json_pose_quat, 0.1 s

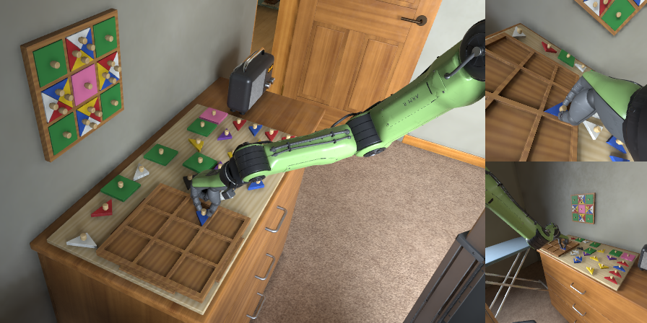R 450 -462 48, 0 0 -100, 53 -85 0, 6, tips 16 31 124, 16 61 126, 6 44 71, -10 40 64. Base. Camera 761 235 802, -40 -69 -61, -90 42 11
{"arm": {"position": [0.450, -0.462, 0.048], "rotation": [0.001, -0.962, -0.274, -0.001], "gripper": 0.006, "thumb": [0.016, 0.031, 0.124], "index": [0.016, 0.061, 0.126], "middle": [0.006, 0.044, 0.071], "ring": [-0.010, 0.040, 0.064]}, "base": [0.000, 0.000, 0.000]}

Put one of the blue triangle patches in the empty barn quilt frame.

{"arm": {"position": [0.449, -0.466, 0.062], "rotation": [-0.004, -0.965, -0.261, 0.001], "gripper": 0.012, "thumb": [0.015, 0.028, 0.124], "index": [0.015, 0.067, 0.126], "middle": [0.006, 0.044, 0.073], "ring": [-0.010, 0.041, 0.064]}}
